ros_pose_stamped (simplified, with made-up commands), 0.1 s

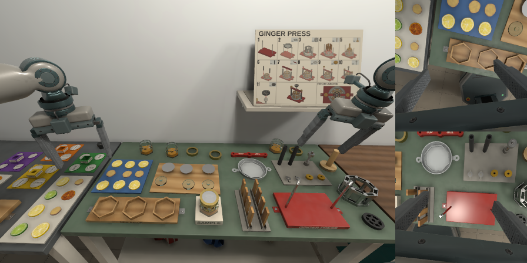R 402 -568 279, 26 2 -97, -44 -89 -14, 128. L 622 178 259, 0 0 -100, 0 -100 0, 128. Base. Head -20 32. Camera 138 -32 607, 79 -28 -54, -34 -94 0
right_pose: {position: {x: 0.4017, y: -0.5675, z: 0.2787}, orientation: {x: -0.964, y: 0.233, z: -0.124, w: 0.043}}
right_gripper: {position: 0.1280}
left_pose: {position: {x: 0.6220, y: 0.1779, z: 0.2586}, orientation: {x: -1.000, y: -0.001, z: -0.001, w: 0.002}}
left_gripper: {position: 0.1280}
base: {forward: 0.0000, left: 0.0000, turn_left: 0.000}
head: {pan: -0.342, tilt: 0.566}

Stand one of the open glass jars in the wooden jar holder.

right_pose: {position: {x: 0.3967, y: -0.5785, z: 0.2563}, orientation: {x: -0.958, y: 0.249, z: -0.131, w: 0.062}}
left_pose: {position: {x: 0.6221, y: 0.1781, z: 0.2585}, orientation: {x: -1.000, y: -0.001, z: -0.001, w: 0.002}}
